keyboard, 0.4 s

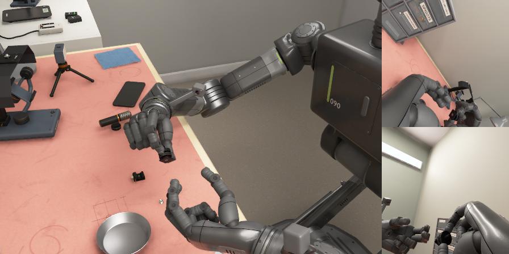R -48 419 487, 24 37 -90, -35 -83 -44, 9, tips 17 30 107, 18 62 108, 6 45 63, -10 42 56, -22 42 51. L 2 407 415, -35 -23 91, 91 -32 27, 36, tips 15 -21 124, 23 -72 126, 7 -72 125, -10 -40 66, -21 -39 60. Camera 616, 0 58 81, 100 0 0

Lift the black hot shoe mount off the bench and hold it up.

R> d23 r15 s29 k12 q8 j1 x9
